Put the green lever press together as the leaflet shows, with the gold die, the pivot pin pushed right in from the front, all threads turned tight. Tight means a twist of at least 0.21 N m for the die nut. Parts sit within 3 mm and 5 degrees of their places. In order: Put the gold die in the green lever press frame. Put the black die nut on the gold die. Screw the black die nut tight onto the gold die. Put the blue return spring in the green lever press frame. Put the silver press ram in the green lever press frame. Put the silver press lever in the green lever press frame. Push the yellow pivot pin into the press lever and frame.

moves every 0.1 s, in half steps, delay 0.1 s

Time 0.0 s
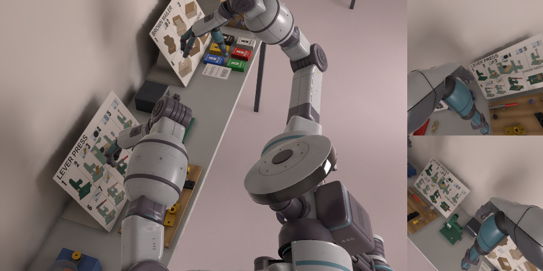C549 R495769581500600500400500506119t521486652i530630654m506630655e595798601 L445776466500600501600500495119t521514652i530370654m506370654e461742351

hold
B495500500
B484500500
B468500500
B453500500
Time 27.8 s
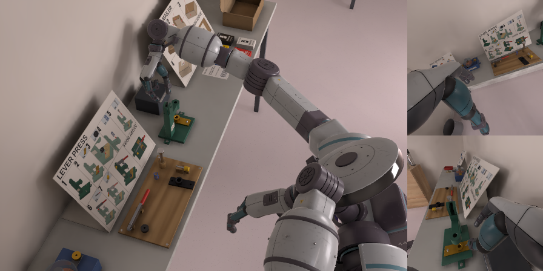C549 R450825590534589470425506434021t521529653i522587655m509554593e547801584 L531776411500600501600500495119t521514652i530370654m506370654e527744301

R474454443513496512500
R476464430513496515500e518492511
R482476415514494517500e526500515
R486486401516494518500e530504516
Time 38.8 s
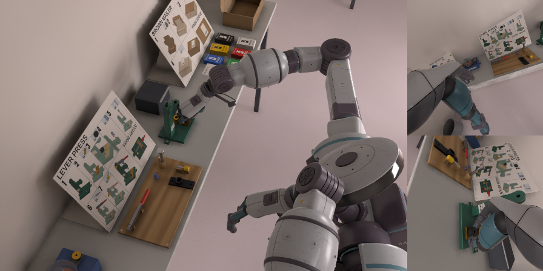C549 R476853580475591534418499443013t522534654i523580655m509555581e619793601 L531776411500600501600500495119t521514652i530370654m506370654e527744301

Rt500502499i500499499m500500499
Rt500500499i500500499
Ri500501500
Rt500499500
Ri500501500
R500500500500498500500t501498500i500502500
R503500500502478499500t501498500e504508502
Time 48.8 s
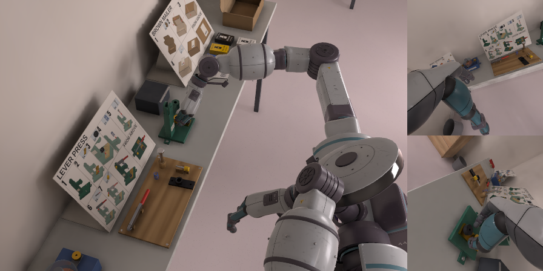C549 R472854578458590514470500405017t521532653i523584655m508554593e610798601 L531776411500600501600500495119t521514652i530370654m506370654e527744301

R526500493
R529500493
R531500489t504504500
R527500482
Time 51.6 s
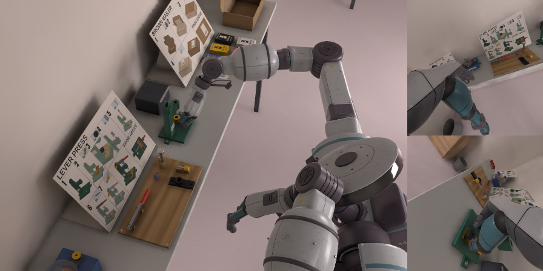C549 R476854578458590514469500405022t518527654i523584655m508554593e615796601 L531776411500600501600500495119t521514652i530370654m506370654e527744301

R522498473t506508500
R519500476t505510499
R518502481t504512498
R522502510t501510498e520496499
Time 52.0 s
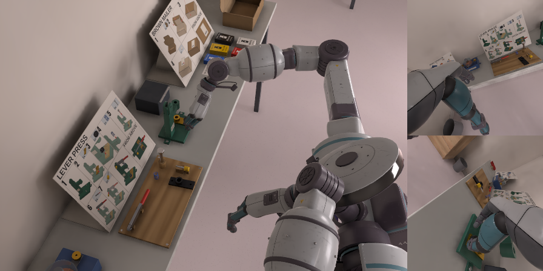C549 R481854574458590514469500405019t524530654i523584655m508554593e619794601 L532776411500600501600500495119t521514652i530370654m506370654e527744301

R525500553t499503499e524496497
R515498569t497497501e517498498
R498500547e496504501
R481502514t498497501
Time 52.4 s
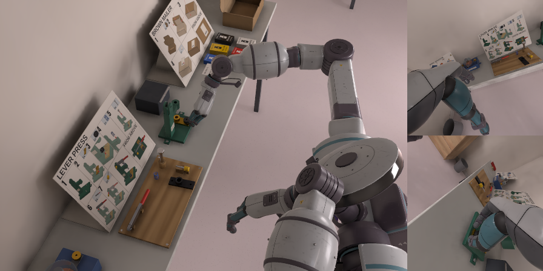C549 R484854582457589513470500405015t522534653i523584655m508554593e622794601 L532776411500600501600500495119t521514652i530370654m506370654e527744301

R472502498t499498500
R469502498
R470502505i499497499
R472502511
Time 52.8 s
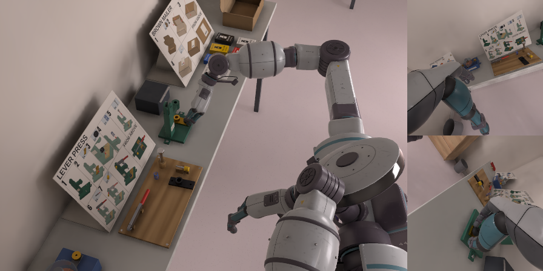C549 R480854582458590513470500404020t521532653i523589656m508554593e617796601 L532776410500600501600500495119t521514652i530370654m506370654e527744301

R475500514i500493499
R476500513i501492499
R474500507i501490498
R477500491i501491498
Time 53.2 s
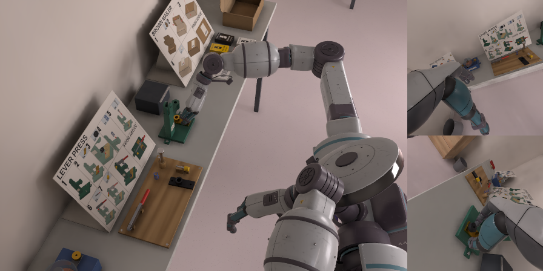C549 R474854584458590513470500405018t521532653i522585655m508554593e612797601 L531776411500600501600500495119t521514652i530370654m506370654e527744301

R479500476i500493499
R488500465i500500501
R502498469i499504501
R517498480
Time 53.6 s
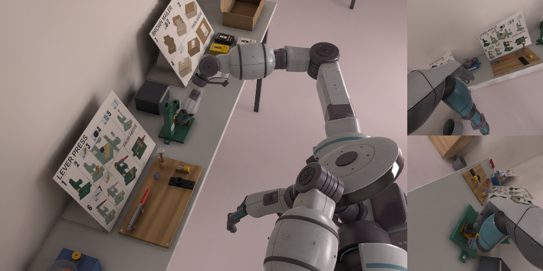C549 R472854579458590514470500405016t521532653i523581655m508554593e610798601 L531776411500600501600500495119t521514652i530370654m506370654e527744301

R525500492
R529500493t503502500i500501500
R532498491t505504499
R530498482t507506499
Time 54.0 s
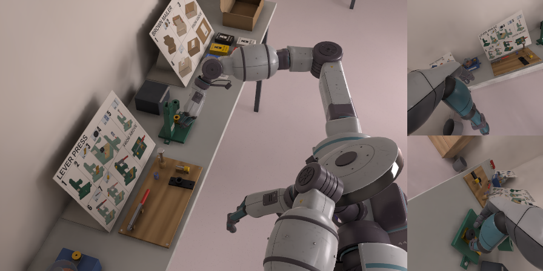C549 R476854578457589514470500405022t516527654i523584655m508554593e614796601 L531776411500600501600500495119t521514652i530370654m506370654e527744301

R525500473t508508499
R520500474t508511499
R520500480t505512498
R522500510t502510498
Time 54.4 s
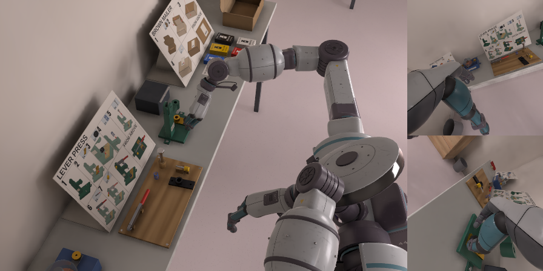C549 R481854573458590514469500405015t525534653i523584655m508554593e619795601 L531776411500600501600500495119t521514652i530370654m506370654e527744301

R523502554t499502500
R516500571t497496501
R498500547t497495501
R481500514t498497501
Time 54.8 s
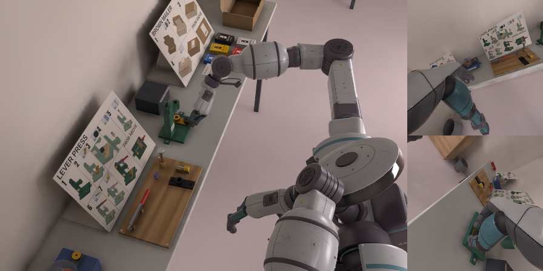C549 R484854583458590513470500405015t523534653i523584655m508554593e622793601 L532776411500600501600500495119t521514652i530370654m506370654e527744301

R473502497t498498500
R466502498
R464502505t499500500
R467502510i497501500
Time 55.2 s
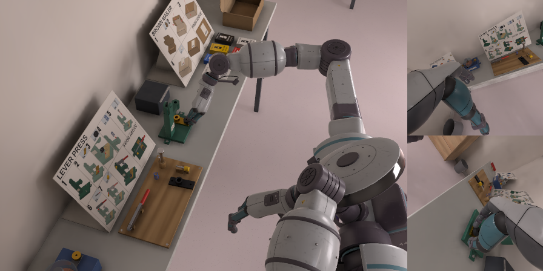C549 R481853582458590513471500404018t521531653i524585655m508554593e617795601 L532776410500600501600500495119t521514652i530370654m506370654e527744301

R468502518
R465504512i497495499
R465502496i499493499
R473500484i499493499
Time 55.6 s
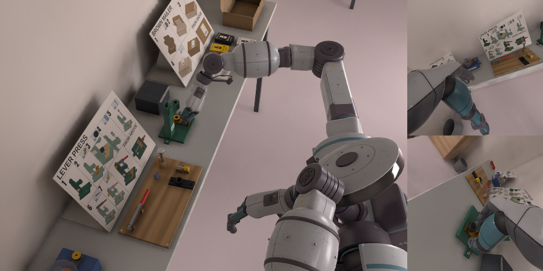C549 R474854583458590513470500405018t521532653i522586655m508554593e611797601 L531776411500600501600500495119t521514652i530370654m506370654e527744301

Ri500498500
hold
R500500500i500501500
hold
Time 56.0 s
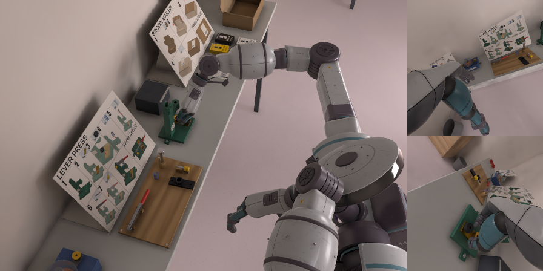C549 R472854582458590514470500405017t521532653i523584655m508554593e610798601 L531776411500600501600500495119t521514652i530370654m506370654e527744301

hold
hold
R510500496499484498500
R520500496497466497500
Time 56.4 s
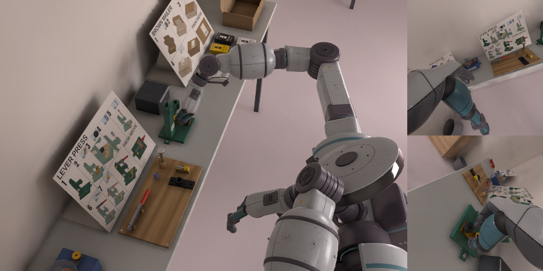C549 R472854582458590513470500405017t521532653i523584655m508554593e609798601 L531776411500600501600500495119t521514652i530370654m506370654e527744301

R526502499489448499500
R525506505480434501500
R515506508483426502500
R502504509492428499500e408528492
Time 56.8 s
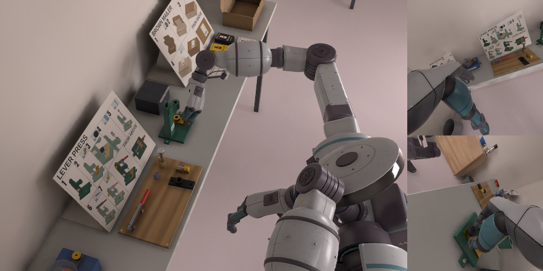C549 R477854581457589489508492401017t521532653i523584655m508554593e601802601 L532776411500600501600500495119t521514652i530370654m506370654e527744301

R495500504499454498500
hold
R502500499502496499500
hold
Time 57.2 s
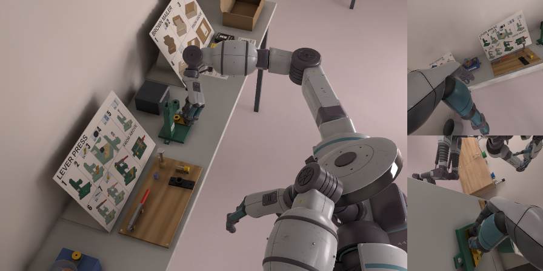C549 R477854581461589476535490407017t521532653i523584655m508554593e593804600 L531776411500600501600500495119t521514652i530370654m506370654e527744301

hold
hold
hold
R500500497500528497500
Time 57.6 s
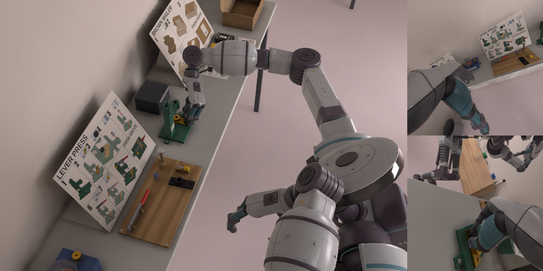C549 R477854581461589476535490407017t521532653i523584655m508554593e592804600 L531776411500600501600500495119t521514652i530370654m506370654e527744301

R500502494502558496500
R493498492511574498500
R483494493520576499500
R475494495517564501500
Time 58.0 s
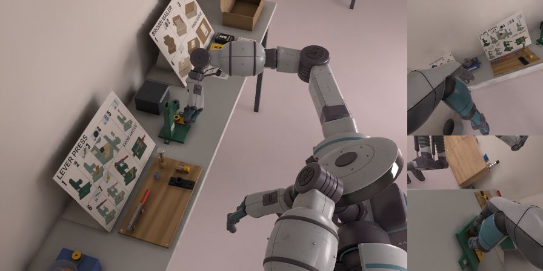C549 R476855581458591496498495400017t521532653i523584655m508554593e606800601 L532776411500600501600500495119t521514652i530370654m506370654e527744301

R474498501507548505500
R483500504501526504500
hold
R500498503500502503500
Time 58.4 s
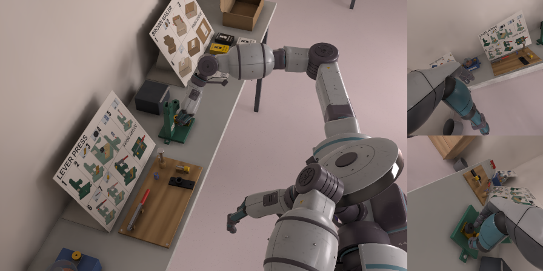C549 R472854581459590513469500405017t521532653i523584655m508554593e609799601 L531776411500600501600500495119t521514652i530370654m506370654e527744301

hold
hold
R498502491
R496502483
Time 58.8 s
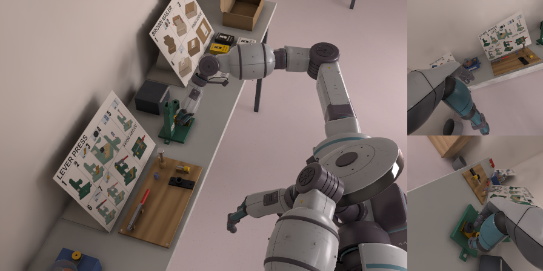C549 R472854581459590514469500405017t521532653i523584655m508554593e609798601 L531776411500600501600500495119t521514652i530370654m506370654e527744301

R502500477
R511498480
R522500489
R527500495
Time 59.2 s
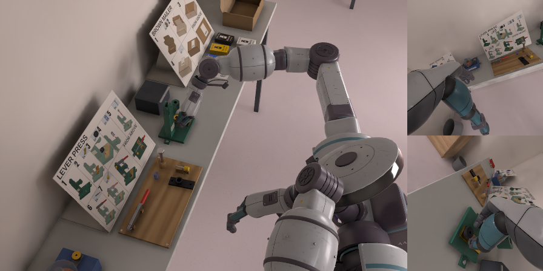C549 R473854578458590514469500405019t518530654i523584655m508554593e611798601 L531776411500600501600500495119t521514652i530370654m506370654e527744301

R530500492t504502500
R529498485t506504499
R526498478t509506499
R522498473t508509499
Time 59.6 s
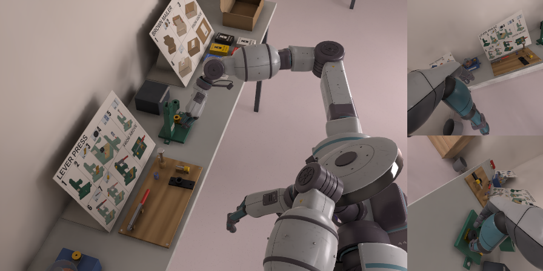C549 R478854577458590514469500405025t517524654i523584655m508554593e616796601 L531776411500600501600500495119t521514652i530370654m506370654e527744301

R520500477t506512498
R521500490t503513498
R523500530
R522500565t498499501
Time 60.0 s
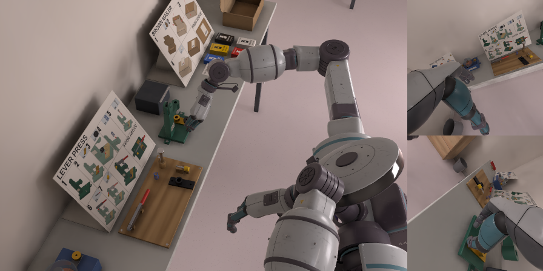C549 R482854573458590514469500405013t525536652i523584655m508554593e620794601 L531776411500600501600500495119t521514652i530370654m506370654e527744301

R508500562t497496501
R489502530t497496501
R476502505
R469502498
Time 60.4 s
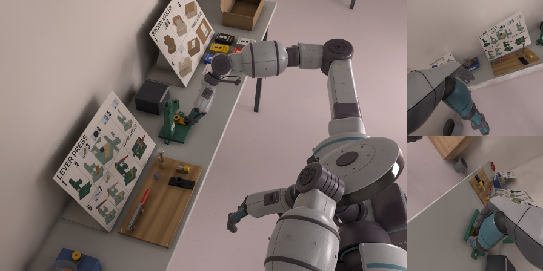C549 R484854583459590513470499405016t522533653i524584655m508554593e620794601 L532776411500600501600500495119t521514652i530370654m506370654e527744301

R464502502t499499500
R460504509i497504501
R456504517i495506501
R458506518
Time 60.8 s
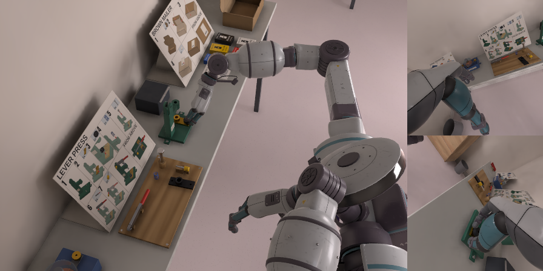C549 R480854582459590512471500404018t522532653i525587655m508554593e615796601 L532776410500600501600500495119t521514652i530370654m506370654e527744301

R466504513i497496499
R475500498i499495500
R480498480i500497500
R484498466
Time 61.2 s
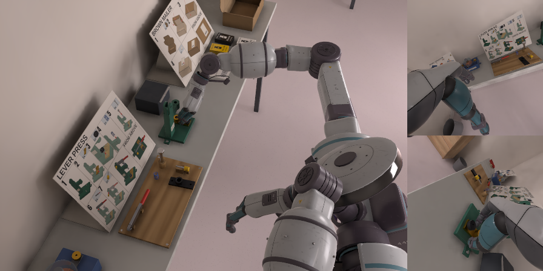C549 R472854583459590513469500405018t521532653i522586655m508554593e610798602 L532776411500600501600500495119t521514652i530370654m506370654e527744301

R494500466
R509500477
R522500489
R529500493
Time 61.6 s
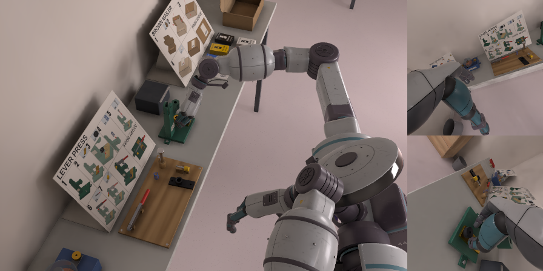C549 R473854578458590514469500405019t518530653i522585655m508554593e611798601 L531776411500600501600500495119t521514652i530370654m506370654e527744301

R532498491t504502500
R529498485t505504500
R524498479t507507499
R521500476t507509499
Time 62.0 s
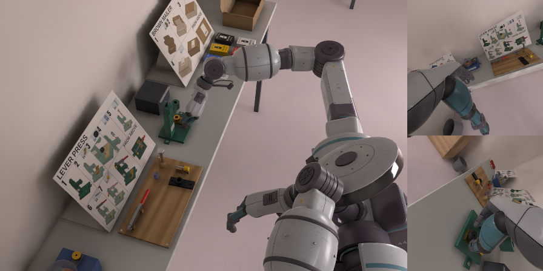C549 R478854577458590514469500405025t518525654i522585655m508554593e616795601 L531776411500600501600500495119t521514652i530370654m506370654e527744301

R521500497t507512498e518498500
R518500521499498498500t504513498e516502500
R504498531499484498500t501506499
R485502526497468497500t498498501
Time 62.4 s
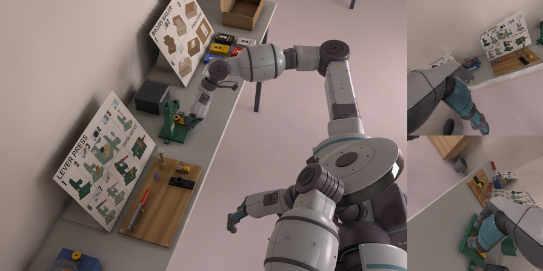C549 R482854577458590513470500405013t525536652i522585655m508554593e618796601 L532776410500600501600500495119t521514652i530370654m506370654e527744301

R475504520489448499500t497496501
R473506518480434501500
R481504514483426502500t498498500
R489502509492430499500
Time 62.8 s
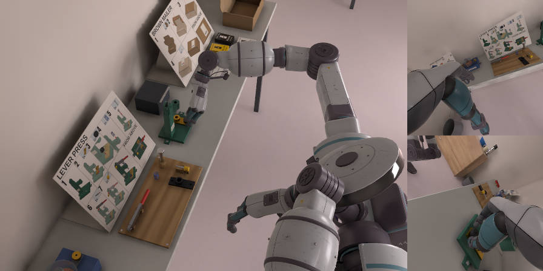C549 R478854581457590489508491401017t522533653i522585655m508554593e601801601 L531776411500600501600500495119t521514652i530370654m506370654e527744301

R494500502499454498500
hold
L502500499
hold
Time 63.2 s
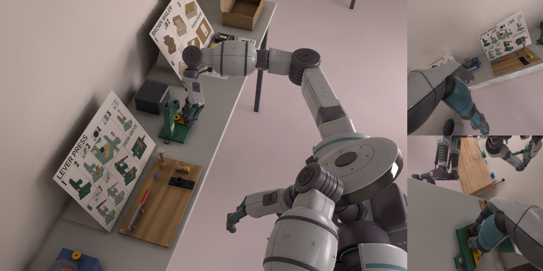C549 R477855581462589476534489407018t521532653i522585655m508554593e592804600 L531776411500600501600500495119t521514652i530370654m506370654e527744301

hold
R503502497500526500500
R503500495503554500500
R498498491513572499500
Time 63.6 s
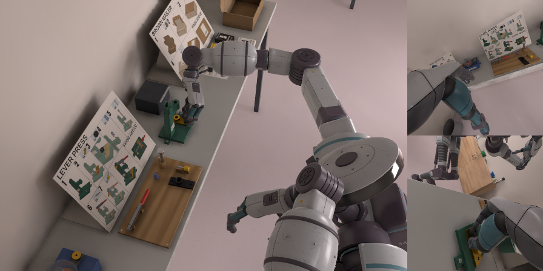C549 R477855581460590481523490403018t521532653i522585655m508554593e599802601 L531776411500600501600500495119t521514652i530370654m506370654e527744301

R485492492520574499500
R475494495516564500500
R473498502507548505500
R483502504501528504500
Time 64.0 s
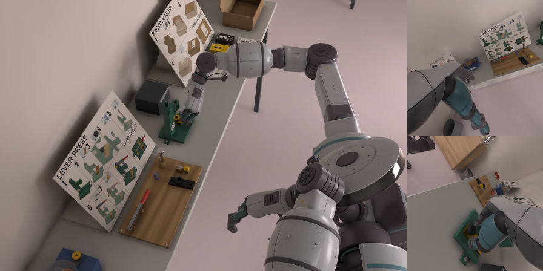C549 R473854581459591510477501403018t521532653i522585655m508554593e608799601 L532776410500600501600500495119t521514652i530370654m506370654e527744301

R495500504
R501498502500502503500
hold
hold
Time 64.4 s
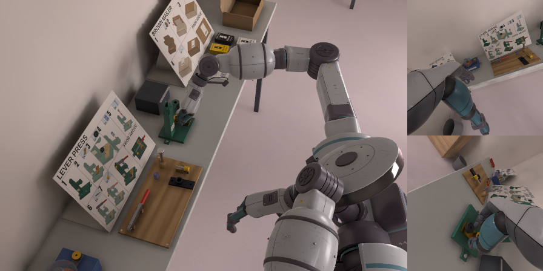C549 R472854582459590514469500405018t521532653i522585655m508554593e610798601 L531776411500600501600500495119t521514652i530370654m506370654e527744301

R495500491
R496500483
R502500477
R513500481
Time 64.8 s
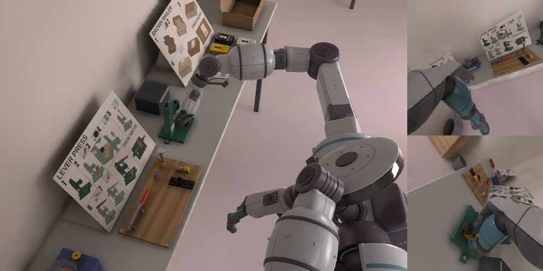C549 R472854579458590514469500405018t521532653i522585655m508554593e609798601 L531776411500600501600500495119t521514652i530370654m506370654e527744301

R522500489
R527500492t502501500
R532500491t505503500
R531500487t506505500
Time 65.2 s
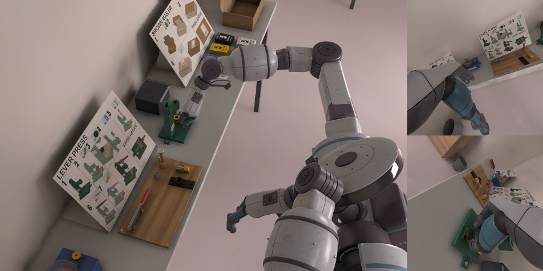C549 R475854578458590514469500405022t516527654i522585655m508554593e614796601 L531776411500600501600500495119t521514652i530370654m506370654e527744301

R526500478t508507499
R520498474t507509499
R520500477t505511498e518500500
R519500491t502510498
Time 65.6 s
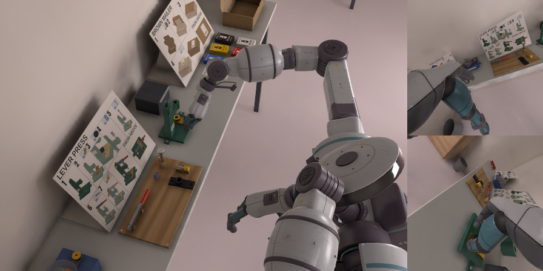C549 R481854574458590514469500405019t524530654i522585655m508554593e618795601 L532776411500600501600500495119t521514652i530370654m506370654e527744301

R522500531t499503500
R524500567t497497501
R508500562
R489500530t498497500
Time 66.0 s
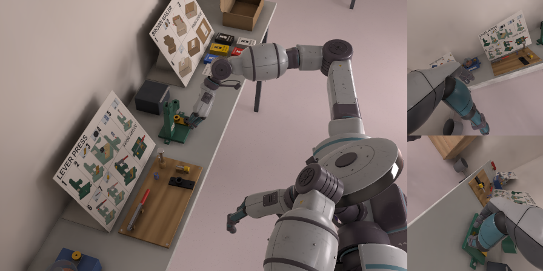C549 R485854581458590514469500405015t523534653i522585655m508554593e622794601 L531776411500600501600500495119t521514652i530370654m506370654e527744301

R474500504
R470500497t499499500
R466502501
R468504506
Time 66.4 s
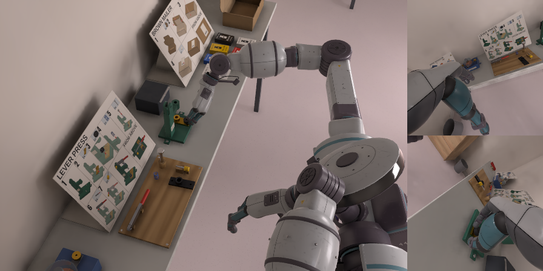C549 R481854582459590513470500405017t522532653i524584655m508554593e618796601 L532776410500600501600500495119t521514652i530370654m506370654e527744301

R466502516
R463504519
R466504513i499493498
R472502501i500492498
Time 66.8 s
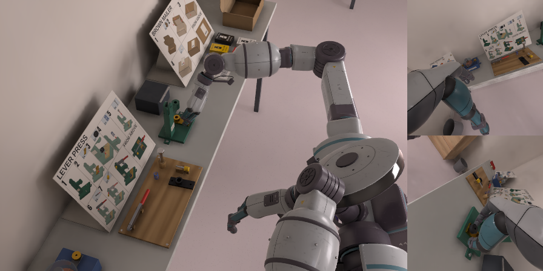C549 R475854584459590513470500405019t522531653i522587655m508554593e612797601 L531776411500600501600500495119t521514652i530370654m506370654e527744301

R479500482i500494499
R485500468i500499500
R497500466i500501501
R510500475
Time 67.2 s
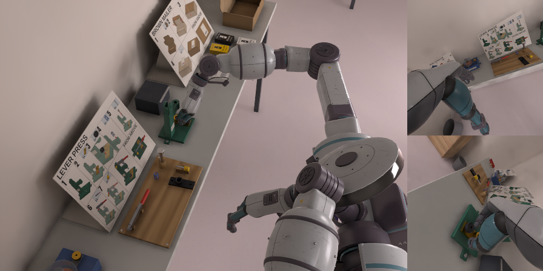C549 R472854580458590514469500405017t521531653i523583654m508554593e609799601 L531776411500600501600500495119t521514652i530370654m506370654e527744301

R522500486i500501500
R527500492
R530498492t504503500
R529498488t506506499
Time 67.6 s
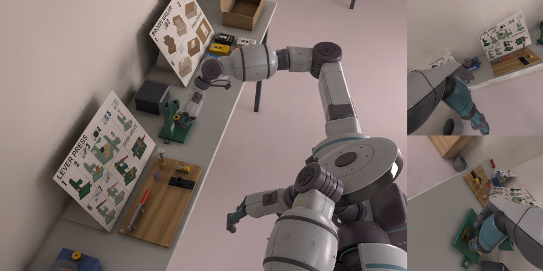C549 R475854578458590514469500405022t517527654i523584655m508554593e614797601 L531776411500600501600500495119t521514652i530370654m506370654e527744301

R526498478
R521500476t506509499
R520500496t505511498
R517500522500498500500t503511498
